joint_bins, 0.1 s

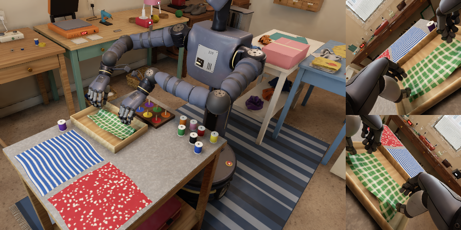R joints 62 56 -62 103 61 -55 20, 601 -220 849, 12 6 -99, 89 44 14, 27, tips 15 26 124, 21 68 126, 4 68 126, -13 68 122, -27 71 109. L joints 80 12 -87 95 35 -86 83, 582 -47 851, 14 0 -99, -99 1 -14, 27, tips 15 -26 124, 21 -68 126, 4 -68 125, -13 -68 121, -28 -71 109. Torso joints 573. Base. Camera 1101 669 1525, -61 -53 -59, -69 72 7

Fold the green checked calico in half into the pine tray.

129 126 127 126 128 125 127 101 128 127 128 128 129 128 128 129 128 128 129 128 128 129 128 127 127 129 125 131 130 125 100 128 128 128 128 127 128 128 127 128 128 127 128 128 127 128 128 128 128 128
